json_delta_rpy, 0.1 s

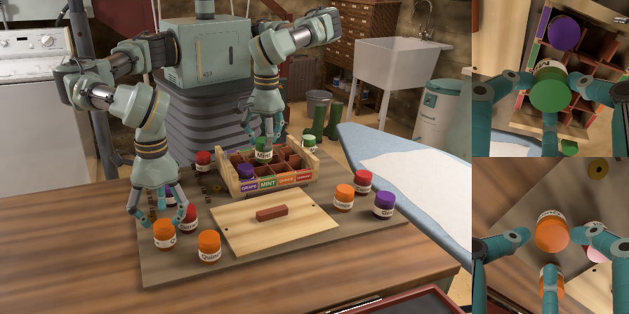R 578 -409 100, 0 0 -100, -11 99 0, 50, tips 0 -33 147, 28 16 147, -29 16 147. L 493 -83 151, 0 0 -100, -81 -59 0, 39, tips 0 28 146, 24 -14 146, -23 -14 146. Base. Camera 1157 -578 549, -75 46 -47, 53 85 -1

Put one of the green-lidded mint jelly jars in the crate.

{"right": {"position": {"x": -1.1, "y": 1.0, "z": -7.9}, "grip": 0.38}, "left": {"position": {"x": 0.0, "y": 0.0, "z": -3.9}, "rotation": {"roll": 0.0, "pitch": -0.5, "yaw": 0.0}, "grip": 0.17}}
